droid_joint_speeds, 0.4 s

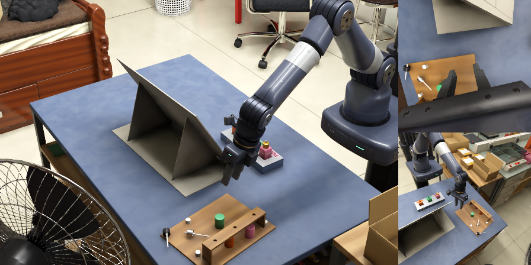R joints -5 50 68 -14 52 93, 647 13 86, 21 -17 -96, -97 -19 -17, 37. Torso joints 432. Base. Camera 1508 997 1150, -50 -65 -57, -79 61 -1

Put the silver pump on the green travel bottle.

[-0.17, 0.58, -0.94, -0.30, 0.19, -0.41, 0.67, 0.000, 0.000, 0.000, 0.000]
